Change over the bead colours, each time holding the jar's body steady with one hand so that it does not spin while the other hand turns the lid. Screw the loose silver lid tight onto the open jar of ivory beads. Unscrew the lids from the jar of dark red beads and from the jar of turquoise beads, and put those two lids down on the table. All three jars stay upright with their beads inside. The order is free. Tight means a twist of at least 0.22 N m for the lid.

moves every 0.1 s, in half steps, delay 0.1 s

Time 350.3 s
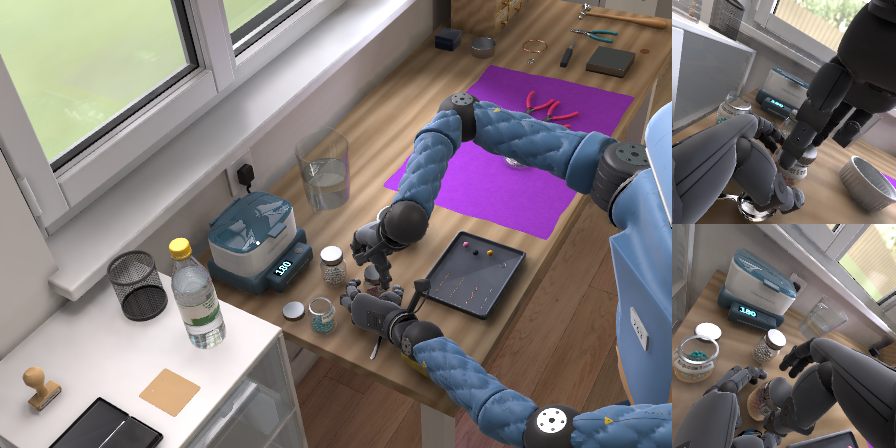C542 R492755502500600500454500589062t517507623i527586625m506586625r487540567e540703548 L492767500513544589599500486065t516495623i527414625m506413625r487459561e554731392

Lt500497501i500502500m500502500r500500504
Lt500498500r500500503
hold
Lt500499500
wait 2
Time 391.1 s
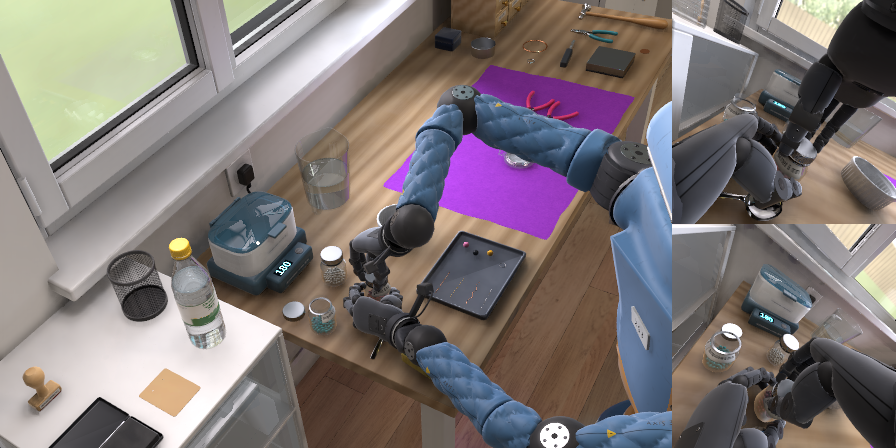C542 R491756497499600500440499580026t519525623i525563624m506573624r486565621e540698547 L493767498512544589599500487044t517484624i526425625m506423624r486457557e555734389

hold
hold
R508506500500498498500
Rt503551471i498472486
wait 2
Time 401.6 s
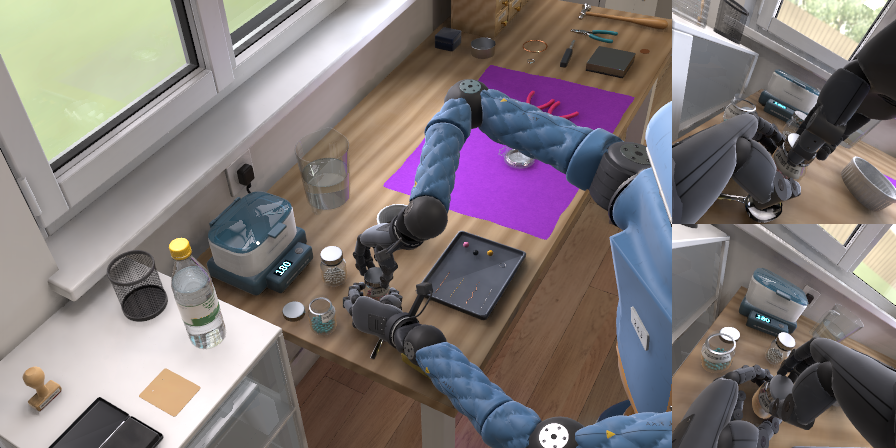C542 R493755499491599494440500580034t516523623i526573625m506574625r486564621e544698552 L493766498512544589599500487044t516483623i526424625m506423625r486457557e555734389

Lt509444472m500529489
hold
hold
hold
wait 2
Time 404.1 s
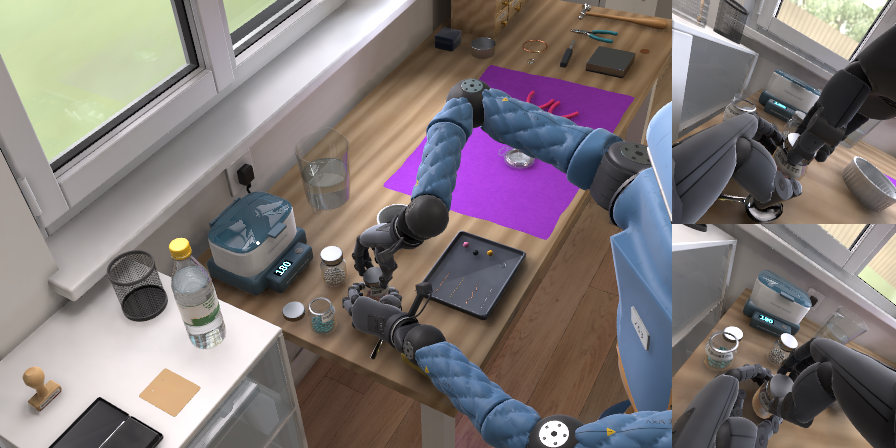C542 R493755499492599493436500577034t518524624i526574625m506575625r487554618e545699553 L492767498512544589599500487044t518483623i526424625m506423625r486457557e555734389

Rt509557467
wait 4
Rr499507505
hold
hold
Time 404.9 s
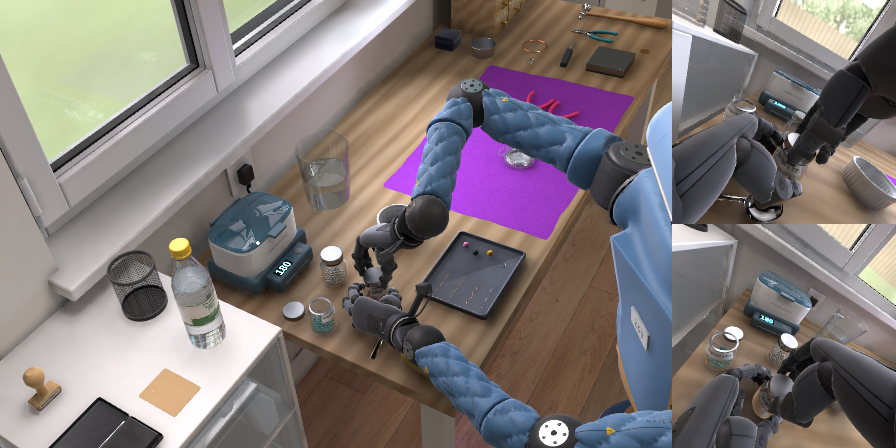C542 R493755499492599493436500577034t518524624i526574625m506575625r487550617e545699553 L492767498512544589599500486044t518483623i526424625m506423625r486457557e555733389

hold
hold
Lt506445473
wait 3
R502504500500490500500
R500502498500482500500
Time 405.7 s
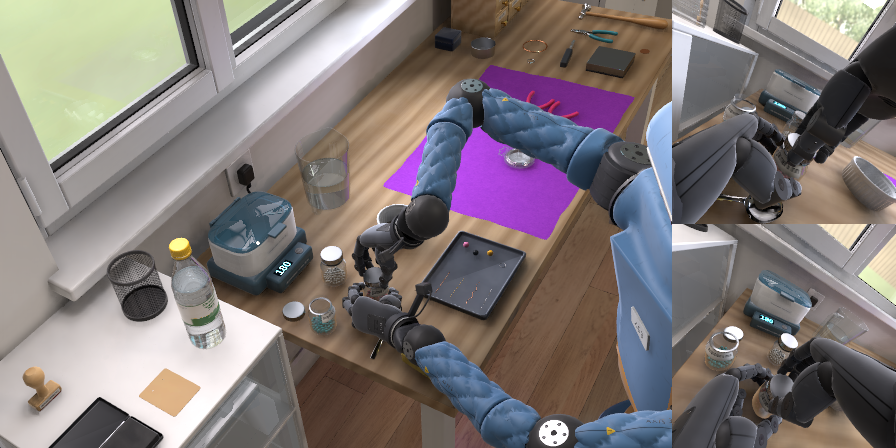C542 R493755499492599493436500577034t518524624i526574625m506575625r487555621e545699553 L492767498512544589599500486044t517483623i526424625m506423625r486457557e555733389

R500502498500480500500
R499502496500478500500
R499502494500474500500
R499502494500474500500
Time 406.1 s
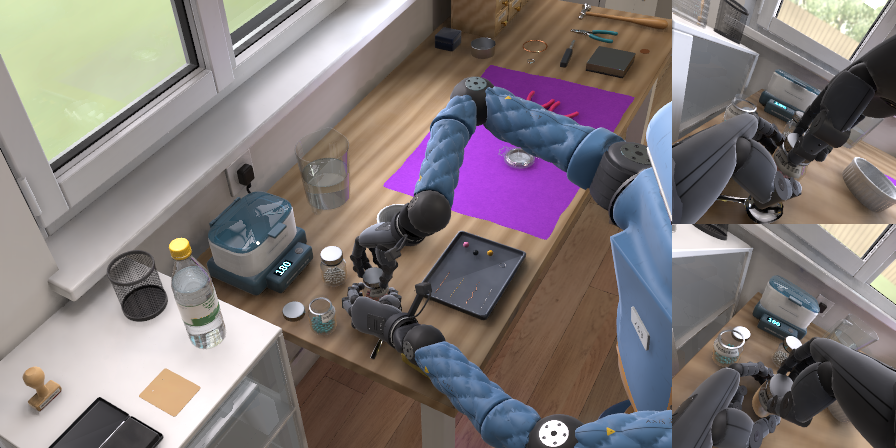C542 R493755498493599492427500568034t520524624i526574625m506574625r487555621e547699556 L492766498512544589599500487043t517483623i526424625m506423625r486457557e555734389

hold
R502502498500494502500
hold
hold
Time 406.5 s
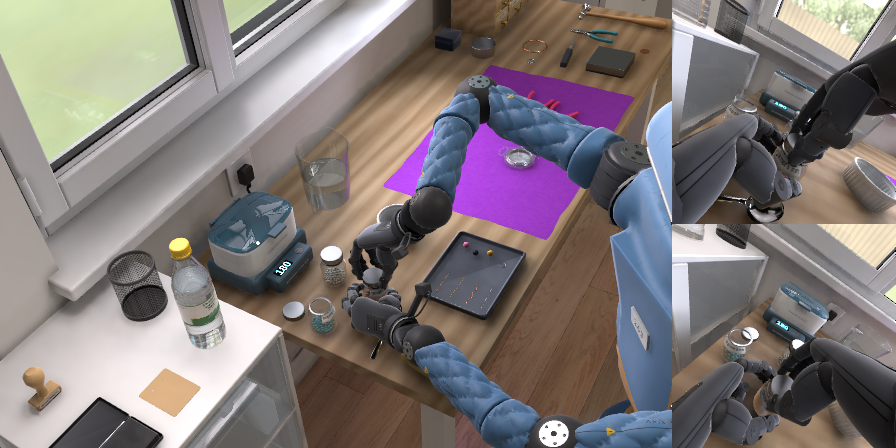C542 R493755498493599492420500560032t521525624i526574625m506575625r487555621e549700558 L492766497512544589599500487044t517483623i526424625m506423625r486457557e555734389

Rt507556467
Rt505556467
Rt503556466
Rt501556466
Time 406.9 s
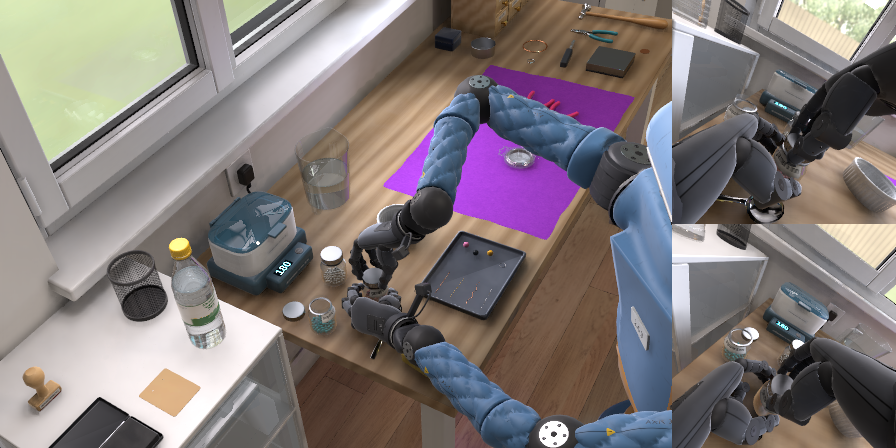C542 R493755498493599492420499560032t522525624i526574625m506575625r487555621e549700558 L492766497512544589599500487044t517483623i526424625m506423625r486457557e555734389

Rt501556466
R502500500
hold
hold
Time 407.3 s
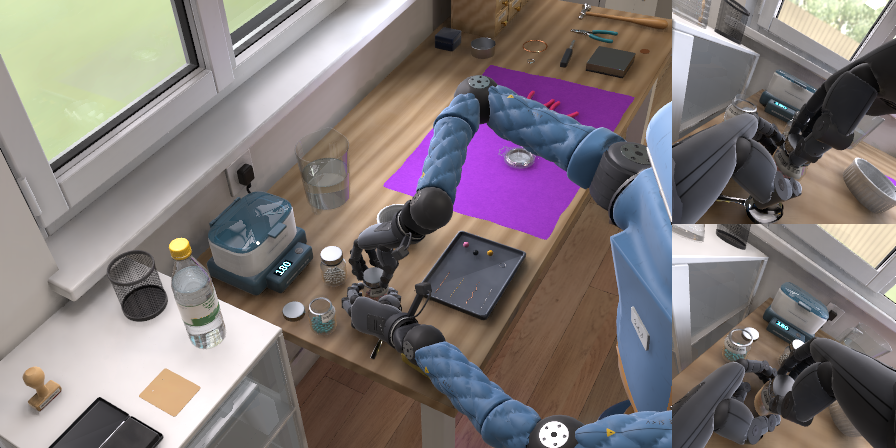C542 R493755498493599492420500560033t518526624i526574625m506577625r487557622e549700558 L492767498511544589599500487043t517483623i526424625m506423624r486457557e555734389

Rt511554467r500497499
Rr500495498
Rt509554467r501493497
Rt504554467m500479493
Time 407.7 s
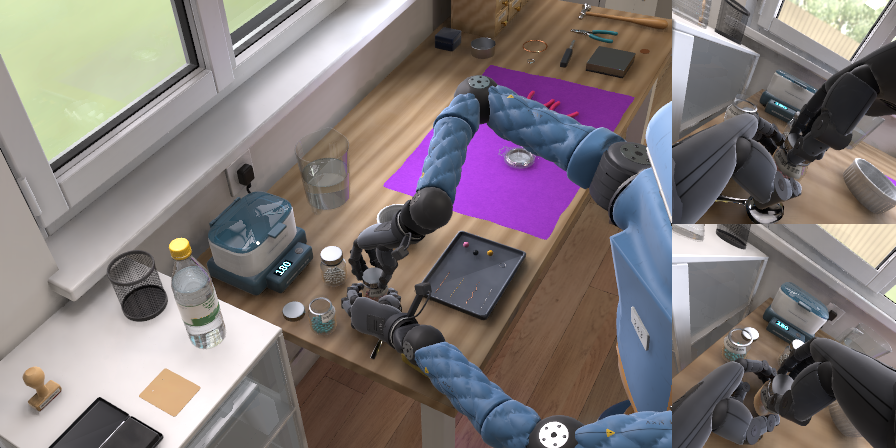C542 R493755498493599492420500560032t522526624i526574625m506576625r487555621e549700558 L492767498511544589599500487043t517483623i526424625m506423624r486457557e555734389

Rt500544480i498479494m500495499r499511501
R502500500500494500500t499535487i498481495m500489497r499514501
R502502500500490500500t504551472i497469489m500482494
R500504502500490500500t506556466i497464486m500478493
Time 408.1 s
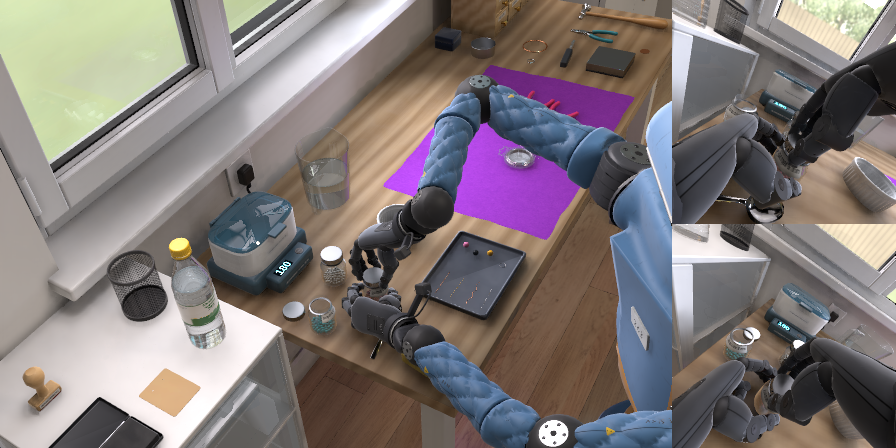C542 R493755498493599491418500557033t521527624i526575625m506577625r486566621e550700559 L492767498512544589599500487043t517483623i526424625m506423624r486457557e555734389

R500504502500490500500
R502504502500488500500e507498505
R502504502500488500500
hold
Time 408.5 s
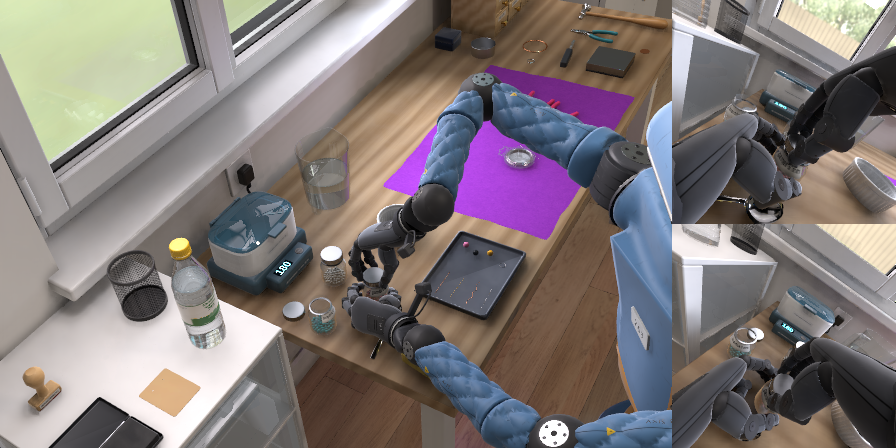C542 R493756498494599491415500552032t522527624i526574625m506577625r486567621e551700560 L492766498512544589599500487043t517483623i526424625m506423624r486457557e555734389

hold
R502500500502502500500t502545478i498473491m500483495
R502498500502508500500t500517496i499490499m500494499
R500494498500512500500t500499500i500501500m500501500 Lt506444473i498529491m500528490
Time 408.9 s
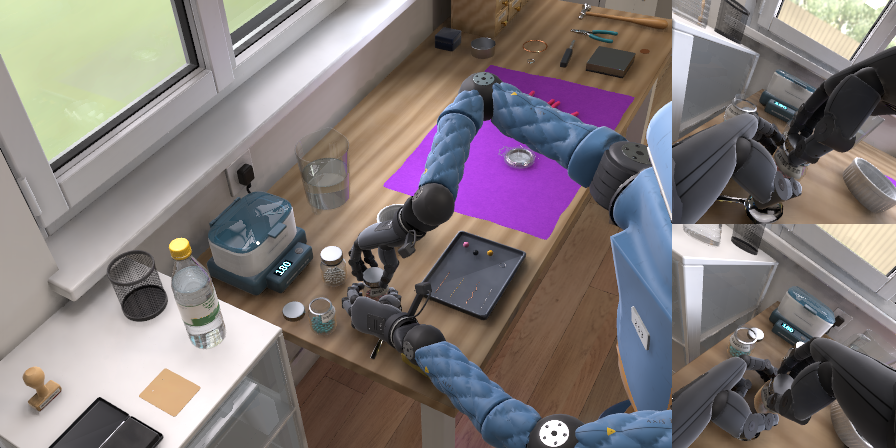C542 R493755498494599491415500553032t522527624i526574625m506577625r486567621e552700560 L492766498511544589599500487043t517483623i526424625m506423624r486457557e555734389

R500492500500512500500t500499500i500501500r500502500
R502490500500510500500t500500499i500502500m500502500r500503500
R502488498500510500500t500500499i500502500m500503500r500503500
R502482498504516499500t500497499i500505500m500506500r499507500
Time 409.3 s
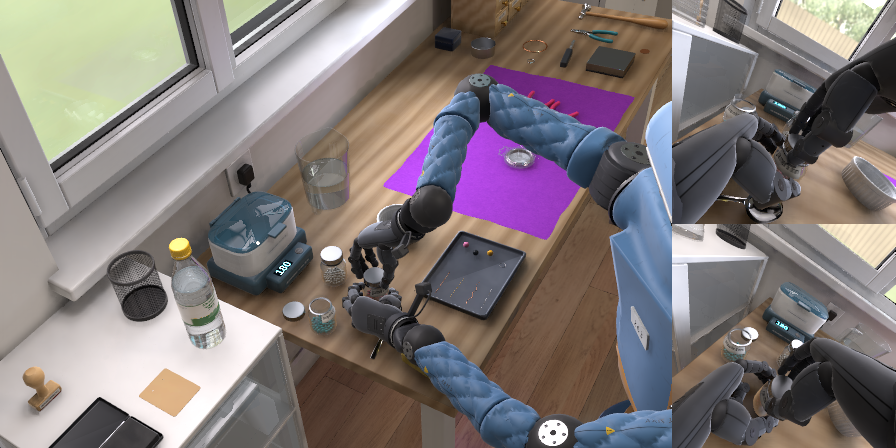C542 R493755498494599492421500561039t522522624i526576625m506579625r485570621e550699558 L492766498512544589599500486043t516483623i526424625m506423625r486457557e555733389

R504476497507524497500t497487499i501509499m500510499r499512500
R504474497509526496500t495484499i501509499m500509499r499512500
R504474497509526494500t496490500i500504500m500504500
R504474497507526495500t498498500i500499500m500499500e475480466
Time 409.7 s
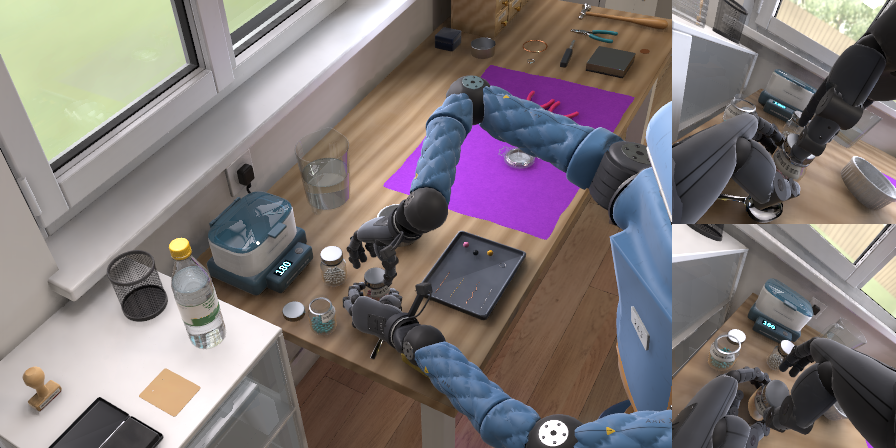C542 R493750498495600498433498574062t518509623i527586624m506589624r484582621e545697553 L493766498513544589599500486043t515483623i526424625m506423625r486457557e555733389

R504476497507526497500m500497500e477476464
R504484497506516497500t499502500m500496500e485482474
Rm500496500
hold
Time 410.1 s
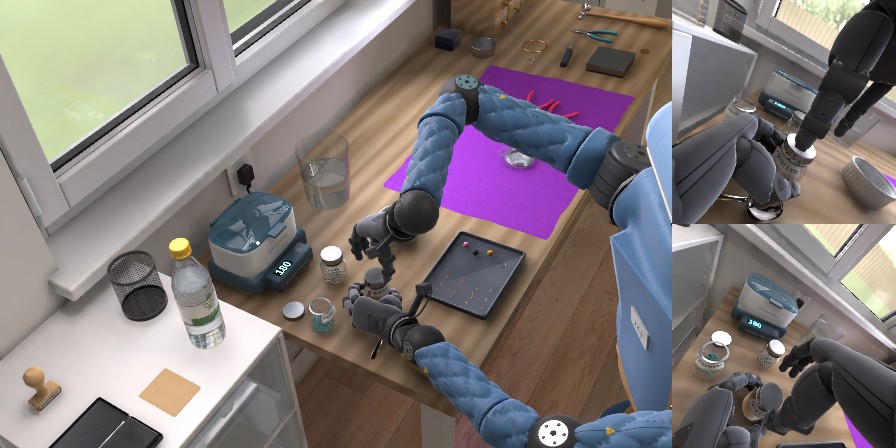C542 R493746498498600502444497583058t517510623i527584625m506585624r484584621e541692547 L493766498513544589599500486043t515483623i526424625m506423625r486457557e555733389

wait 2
Rt500498501i500503501m500501501r500499500
Rt500491501i501511501m500507501r501485495
Rt500483500i502517500m500515501r502468481
Rt500481498i502516498m500519499r503461459
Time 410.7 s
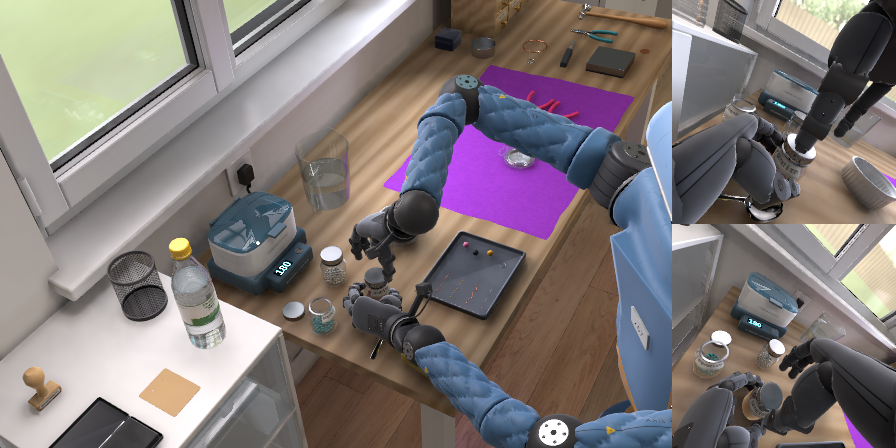C542 R493747498498600502444497583064t517506624i527589626m506586625r485579620e541692547 L493766498513544589599500486043t515483623i526424625m506423625r486457557e555733389

Ri501511498m500516499r501474456
hold
Rr500498489 Lt509445473m500529489
Rr500500494
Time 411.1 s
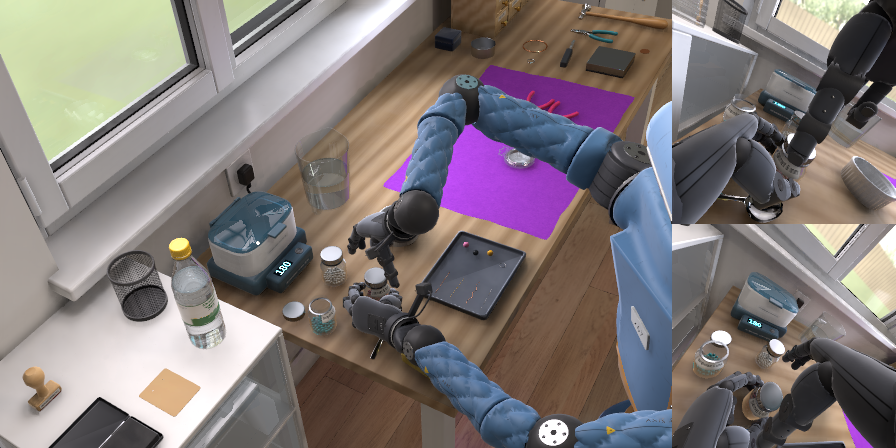C542 R493747498498600502444497583096t516488622i529606623m506606625r487540573e541692547 L493766498513544589599500486043t515483623i526424625m506423625r486457557e555733389

Rt500502501i499493502m500497500
Rt500507502i499487502m500492500
Rt500511502i499485501m500488500
Rt500511501i499490500m500488500
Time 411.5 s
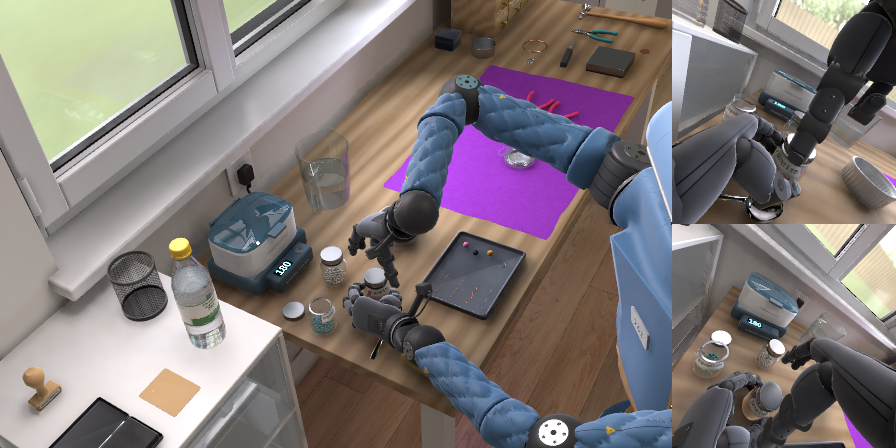C542 R493747498498600502444497583094t517490623i528599625m506604625r487540567e541692547 L493766498513544589599500486043t515483623i526424625m506423625r486457557e555733389

Rt500511500i499491499m500488500
Rt500509500i499490500m500488500
Rt500510500i499489500m500488500
Rt500510500i499490500m500488500
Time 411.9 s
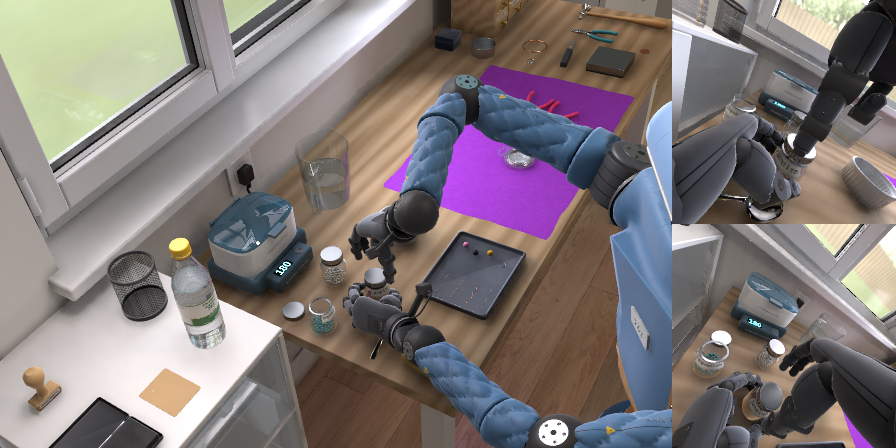C542 R493747498498600502444497583065t517504624i527584625m506588625r487540567e541692547 L493766498513544589599500486043t515483623i526424625m506423625r486457557e555733389

Rt500509500i500495500m500495500
Rt500509500i500496500m500495500
Rt500503499i500495499m500496499r500500499 Lt510445473i498530491
Rt502521495i499487497m500486496r500500497
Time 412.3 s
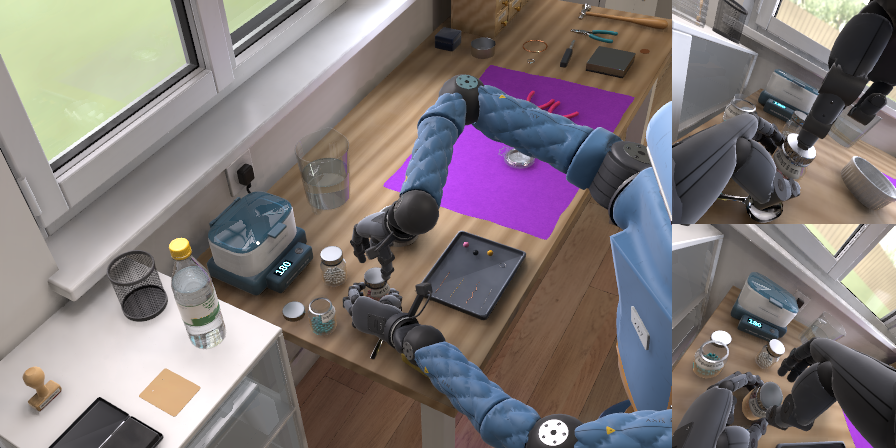C542 R493747498498600502444497583044t517516624i526575625m506577625r487540567e541692547 L493766498513544589599500486043t515483623i526424625m506423625r486457557e555733389

Rt500502500i500501500m500498500r500500501
Rt501513498i500497500m500495499r500500499
Rt499492502i501507502m500506502r500500501
Ri500504501m500504501
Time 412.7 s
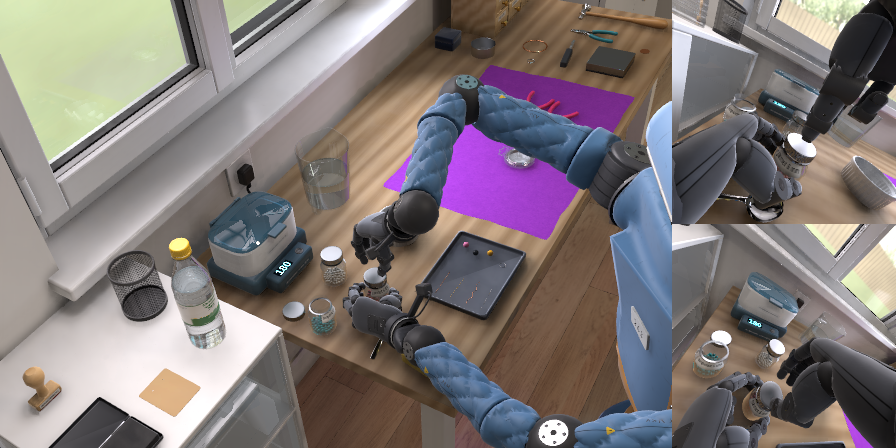C542 R493747498498600502444497583027t517526623i526570624m506570624r487540566e541692547 L492766497513544589599500486044t517483623i526424625m506423625r486457557e555733389

Rr500500501
hold
hold
hold
hold
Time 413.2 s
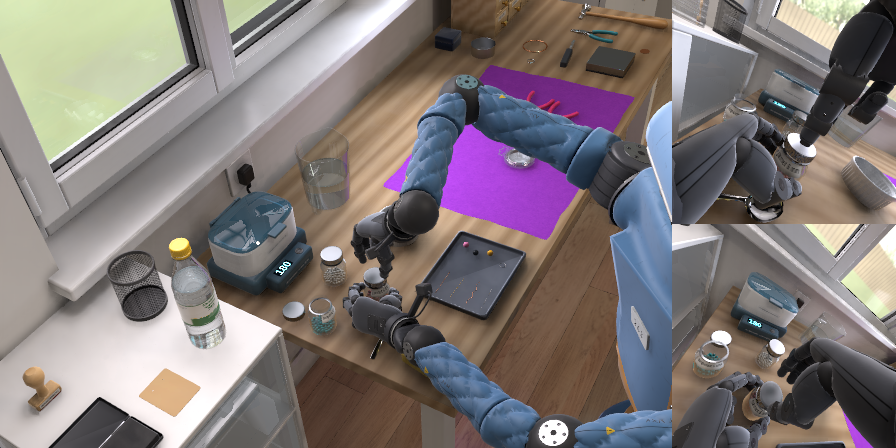C542 R493747498498600502444497583038t517520624i526574625m506574624r487540567e541692547 L492766498513544589599500486044t517483623i526424625m506423625r486457557e555733389

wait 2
R502500500
R502504500e497494493
R502506500e499490496
R502504498e499490496
R502504500
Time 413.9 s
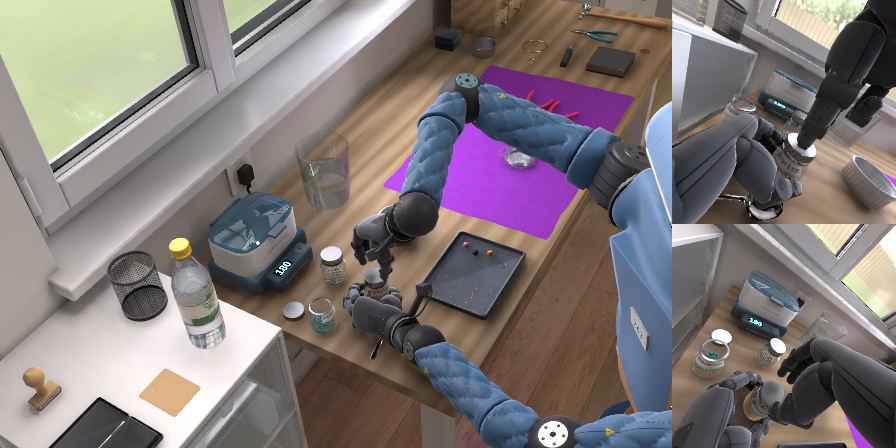C542 R493748498498600502444497583038t517520624i526574625m506574624r487540567e541691546 L493766498513544589599500486044t518483623i526424625m506423625r486457557e555733389

R502504498
R502506500
R502504500
R504504499
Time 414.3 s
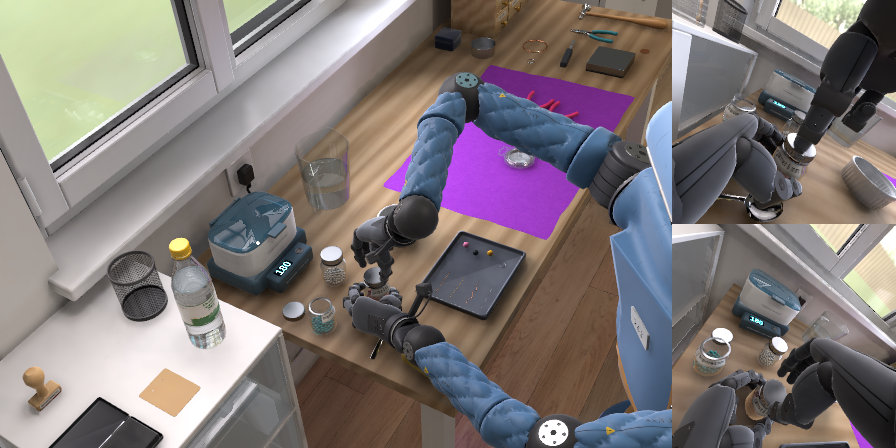C542 R493750498498600502444497583038t517520624i526574625m506574624r487540567e541691546 L493766498513544589599500486044t518483623i526424625m506423625r486457557e555733389

R504504497 Lt507444473i498530491
R502502498
hold
hold
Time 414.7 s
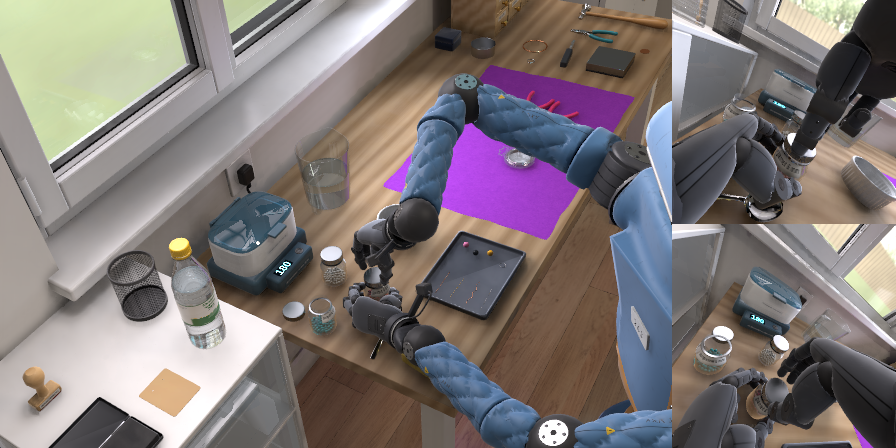C542 R493751498498600502444497583038t517520624i526574625m506574624r487540567e541691546 L493766498513544589599500486044t517483623i526424625m506423625r486457557e555733389

R502502500
R500506500
R500506500
R502504500
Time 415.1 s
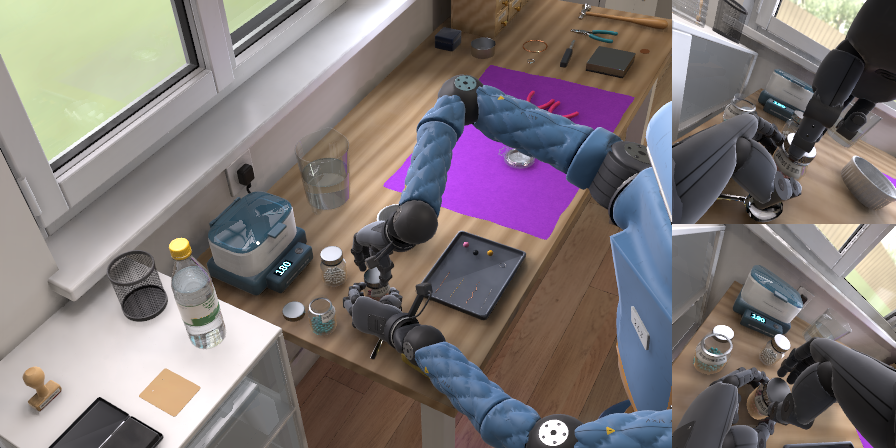C542 R493752498498600503444497583038t517520624i526574625m506574624r487540567e540692546 L493766498513544589599500486044t517483623i526424625m506423625r486457557e555733389

R502502500
R502502500
hold
Ri500500499
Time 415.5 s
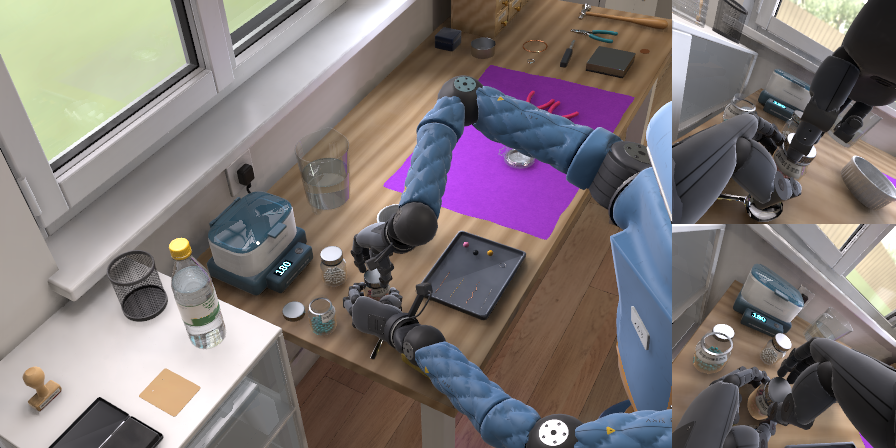C542 R493753498498600503444497583039t516519624i526574625m506574624r487540567e540692546 L493766498513544589599500486044t517483623i526424625m506423625r486457557e555733389

hold
Rt501501499
Rt501502499i500498500
R502496498t500501500i500496500
R502494498i500501500
Rt500504500i500499500m500498500r500500499
Rt501509499i500498500m500496499r500500497
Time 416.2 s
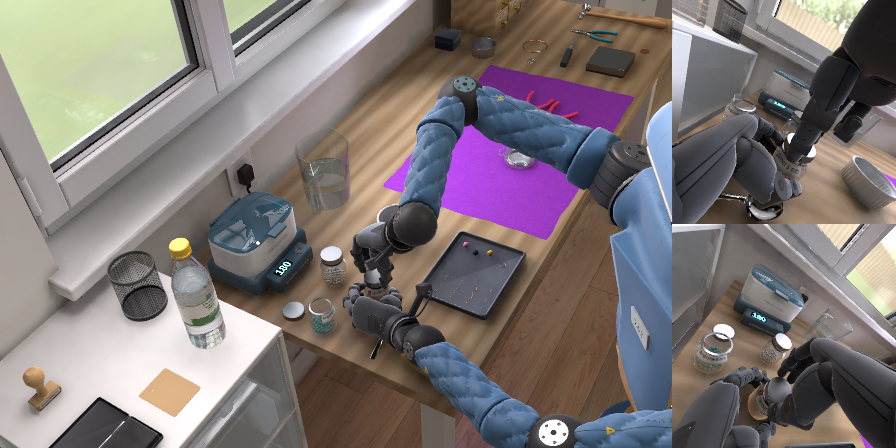C542 R493753498498600502444497583039t517519624i526574624m506574625r487540567e540692546 L493766498513544589599500486043t517483623i526424625m506423625r486457557e555733389

hold
Rt501508499i500496500m500495499r500500497
R502496500t501506499m500496499r500500497
Rr500500497
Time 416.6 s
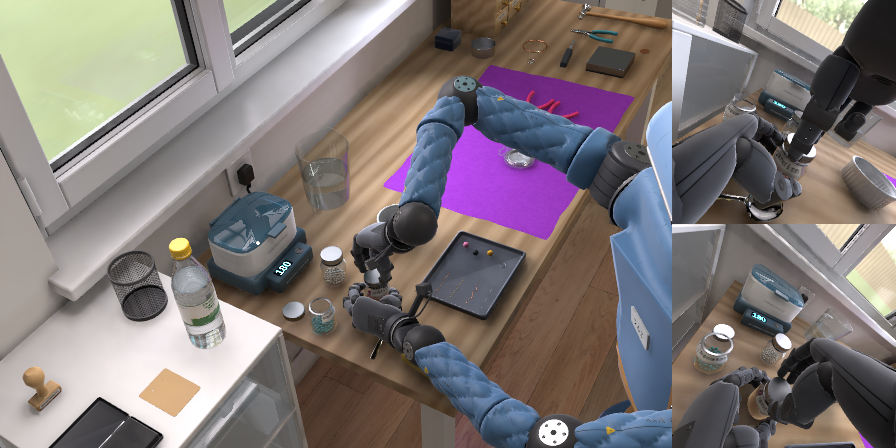C542 R493753498498600502444497583036t517521624i526573625m506573624r487540563e540692546 L493766498513544589599500486044t517483623i526424625m506423625r486457557e555733389

Rr500500497
hold
Rr500501499
Rt500502500i500499500m500499500r500500501
Rt500499500i500501500m500501500
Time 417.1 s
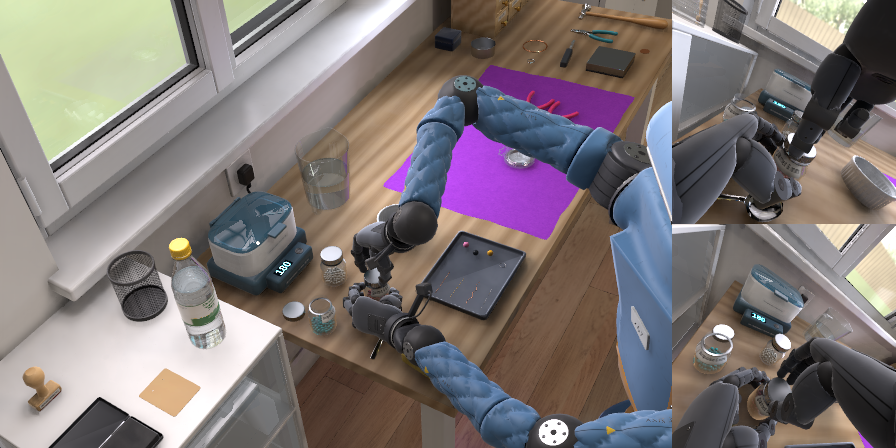C542 R493753498498600502444497583035t517521624i526572625m506572624r487541560e540692546 L493766498513544589599500486044t517483623i526424625m506423625r486457557e555733389

Rt500498500i500502500m500502500
Rt500498500i500503500m500503500
Rt500498500m500503500
hold
Rm500501500
Ri500501500m500499500r500500501
Rm500500501r500500503 Lt507445473
R504498497r500500504
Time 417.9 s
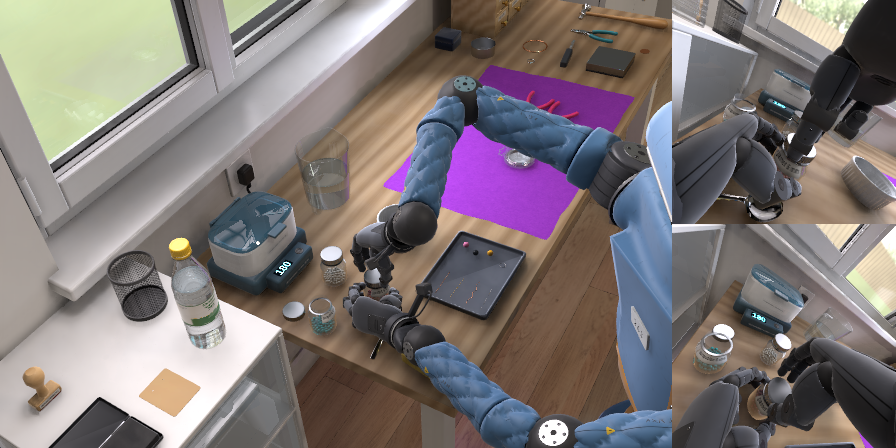C542 R493753498498600502444497583041t517518624i526576625m506576624r487540561e540692546 L493766498513544589599500486044t517483623i526424625m506423625r486457557e555733389

Rr500500504
Rr500500503
hold
hold
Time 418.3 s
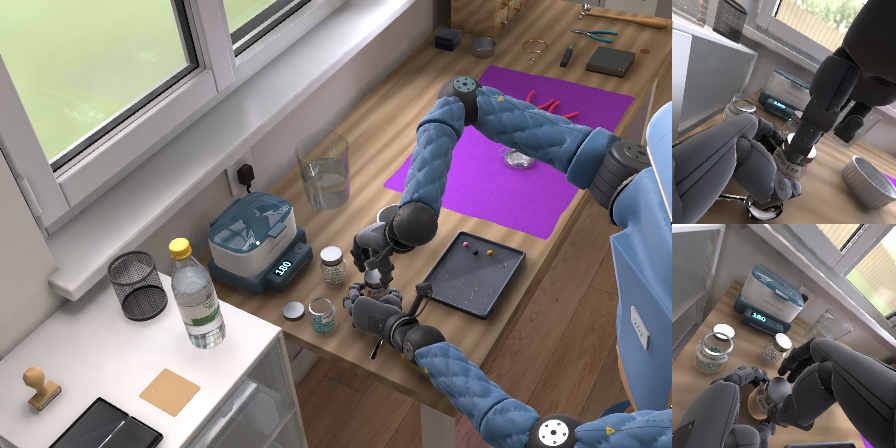C542 R493753498498600502444497583042t516518624i526576625m506576625r487540566e540692546 L493766498513544589599500486044t516483623i526424625m506423625r486457557e555733389

Rt500505500i499494500m500494500
hold
Rt500505500i499494500m500499500
R502498500t501503499i500499499m500498498
Rt501507499i500497499m500496498r500500498
Rt501511498i500495499m500494498r500500497
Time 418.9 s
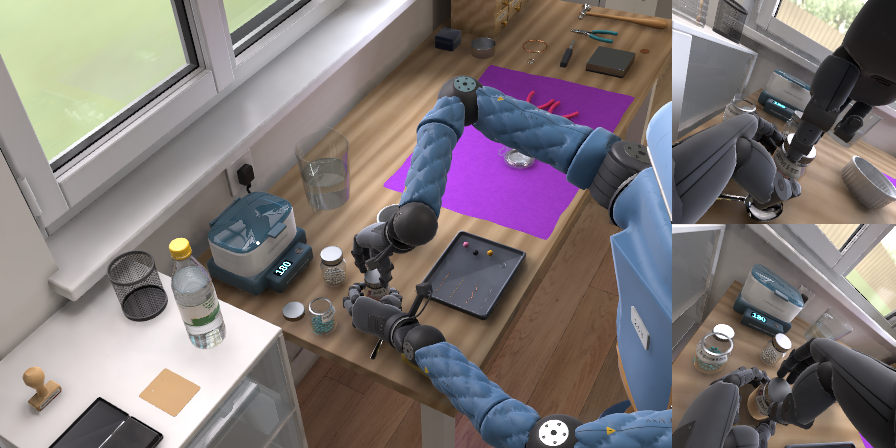C542 R493753498498600502444497583037t517520624i526573625m506574624r487540566e540692546 L493766498513544589599500486043t516483623i526424625m506423625r486457557e555733389

Rt501506499i500497499m500497499
Rr500500497
Rr500500497
Rr500501498
hold
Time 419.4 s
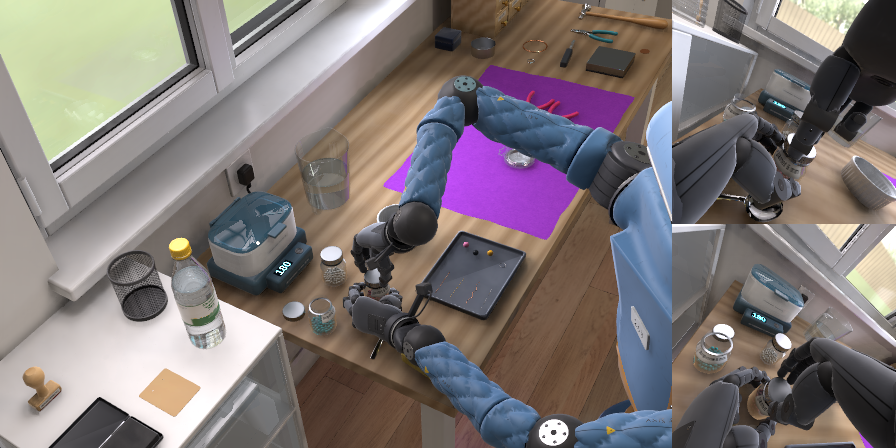C542 R493753498498600502444497583036t517520623i526572624m506573624r487540562e540692546 L493766498513544589599500486044t516483623i526424625m506423625r486457557e555733389

hold
R502502498498500498500i500498500
R502504498t500506499m500498500
R502506500m500497500
R502506500i500497500
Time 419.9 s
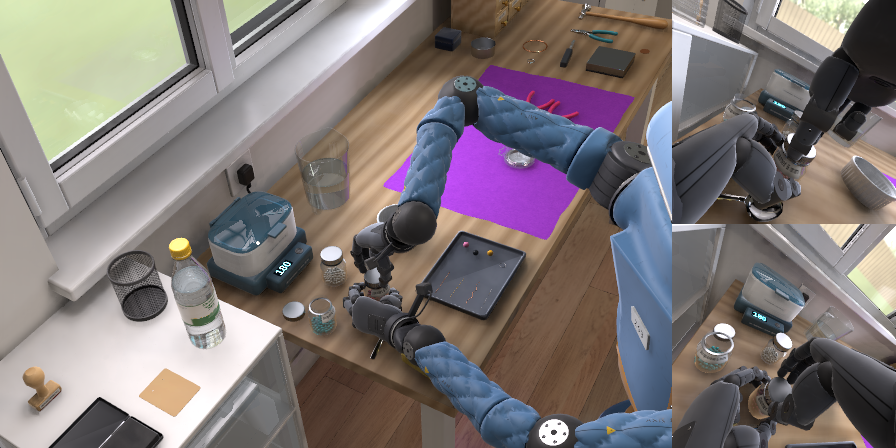C542 R493753498499600501444498583036t516520623i526573624m506574624r487541561e540693546 L493766498513544589599500486043t516483623i526424625m506423625r486457557e555733389

R504506499
Rt502508499i500496499m500495499
hold
Rt502510499i500495499r500500499
Rt501511498m500494499
R502508500t502512498i500494500
R502512500t502513498m500493499
